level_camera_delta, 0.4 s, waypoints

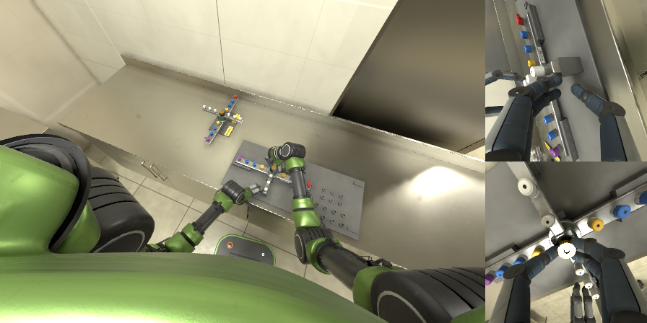R 164 842 416, 4 100 -4, 70 -6 -71, 15, tips 0 -18 144, 12 15 146, -12 14 145. L 76 876 299, 67 62 41, -53 79 -32, 13, tips 0 16 145, 12 -14 146, -12 -14 146. Base. Camera 941, 0 88 47, 100 0 0

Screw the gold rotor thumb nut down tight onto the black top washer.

R500500501502557500485t500514495i500486495m500488495 L500500500500500500501t500500500i500500500m500500500 B500500500
